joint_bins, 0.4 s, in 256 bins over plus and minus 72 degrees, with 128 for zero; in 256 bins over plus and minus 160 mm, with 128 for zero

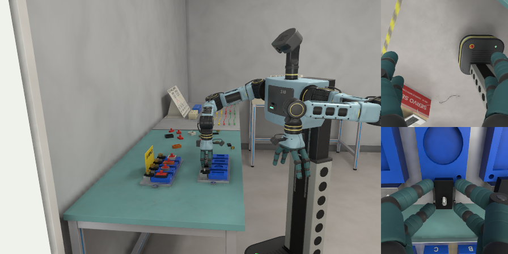R joints 71 34 -88 95 73 -82 2, 473 -113 49, 1 0 -100, 51 86 1, 25, tips 19 -21 130, 19 20 131, -19 20 131, -19 -21 131. L joints 102 92 -97 119 -88 94 -63, 373 400 199, 0 0 -100, 0 -100 0, 112, tips 19 66 131, 19 -66 131, -19 -66 131, -19 66 131. Torso joints 768. Base. Camera 1077 1201 621, -36 -90 -25, -93 37 -3

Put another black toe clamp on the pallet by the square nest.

131 133 130 135 131 124 129 78 128 125 128 128 132 128 128 132 128 128 125 128 128 128 128 128 128 128 128 255 128 128 128 128 128 128 128 128 128 128 128 128 128 128 128 128
